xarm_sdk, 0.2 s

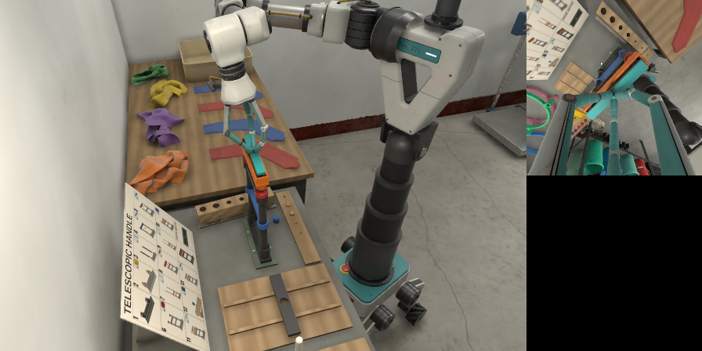R 451 -166 384, -13 13 -98, -97 18 16, 5, tips 0 -10 199, 8 4 199, -7 4 200. Base. Camera 895 470 951, -45 -61 -65, -79 61 -2
arm.set_servo_cartesian([450.9, -165.6, 383.7, 171.0, 6.1, -101.2])
arm.set_gripper_position(25)
arm.move_thumb(0.0, -10.0, 199.2)
arm.move_index(7.8, 3.7, 199.5)
arm.move_middle(-7.3, 4.0, 199.6)
base.move(0.0, 0.0, 0.0)

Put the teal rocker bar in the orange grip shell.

arm.set_servo_cartesian([451.2, -164.7, 382.8, 168.5, 7.1, -100.7])
arm.set_gripper_position(0)
arm.move_thumb(0.0, -4.9, 197.7)
arm.move_index(2.1, -0.7, 196.6)
arm.move_middle(-1.4, 0.5, 197.4)
